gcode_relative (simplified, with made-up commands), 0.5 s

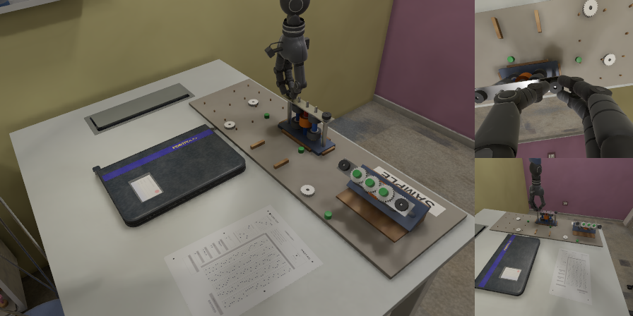R 727 -691 149, 2 2 -100, 79 62 3, 12, tips 0 -19 177, 15 16 178, -15 17 178. Base. Camera -230 -836 705, 72 25 -65, 27 -96 -7

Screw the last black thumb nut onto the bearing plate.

G91 G1 X-0.1 Y2.6 Z-0.3 A0.0 B0.0 C-51.2 S0.2
